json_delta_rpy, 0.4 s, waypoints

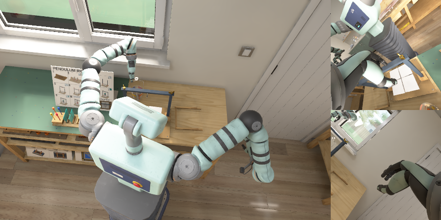R 337 -443 404, 56 31 -77, 67 38 64, 22, tips 12 22 104, 20 56 105, 5 57 105. L 478 284 379, -3 1 -100, 81 59 -2, 30, tips 13 -10 105, 13 -69 105, 5 -36 62. Base. Camera -322 -206 1486, 52 16 -84, 40 -91 7

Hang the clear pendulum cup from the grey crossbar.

{"right": {"position": {"x": -0.3, "y": -0.4, "z": -0.1}, "grip": 0.28, "thumb": {"thumb_x": 0.4, "thumb_y": 0.2, "thumb_z": -0.1}, "index": {"index_x": 0.0, "index_y": 0.1, "index_z": 0.0}, "middle": {"middle_x": 0.2, "middle_y": -0.3, "middle_z": 0.0}}, "left": {"position": {"x": 46.0, "y": 7.5, "z": -17.7}, "rotation": {"roll": 0.6, "pitch": -0.2, "yaw": 25.0}, "thumb": {"thumb_x": 0.1, "thumb_y": 0.1, "thumb_z": 0.0}, "index": {"index_x": 0.0, "index_y": -0.2, "index_z": 0.0}, "middle": {"middle_x": 0.0, "middle_y": 0.0, "middle_z": -0.7}}, "base": {"forward": 0.1, "left": 0.0, "turn_left": 0.0}}
